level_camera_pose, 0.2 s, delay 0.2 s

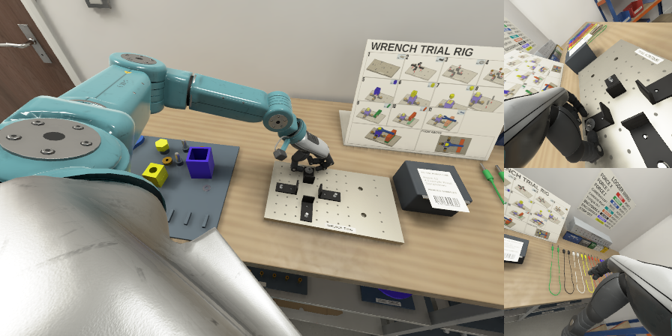R 548 173 21, 0 100 1, 76 -1 64, 96, tips 15 -12 123, 21 106 124, 4 106 125. L 161 500 415, 0 100 0, -100 0 -6, 19, tips 17 -24 107, 17 -71 108, 6 -44 74. Base. Head 50 50. Camera 518, 0 76 65, 100 0 0
R637543255500600501576499564096t500500500i500500500m500500500 L540625354500600500400500494019t500500500i500500500m500500500 B500500500 E500500

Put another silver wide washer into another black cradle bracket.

L540620354500600500400500494019m500500499 E499500
